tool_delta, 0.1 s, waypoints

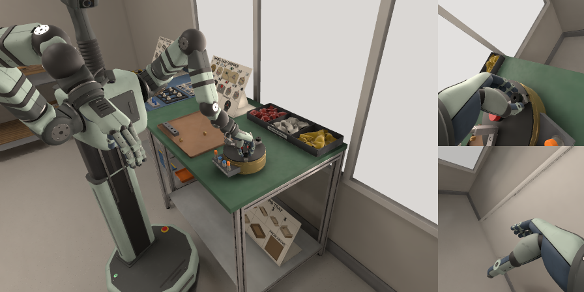R -216 304 473, 0 100 0, 81 0 -59, 81, tips 13 -10 103, 18 89 104, 3 89 105, -11 90 102. L 62 653 942, 0 100 0, -95 0 -31, 21, tips 13 -23 105, 20 -56 106, 5 -56 106, -8 -34 55. Base. Camera 762, -4 54 84, 100 7 0

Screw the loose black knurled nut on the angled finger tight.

R501500500500500500500 L501500500501500507495t500500500i500504500m500505500r500500499 B500500500
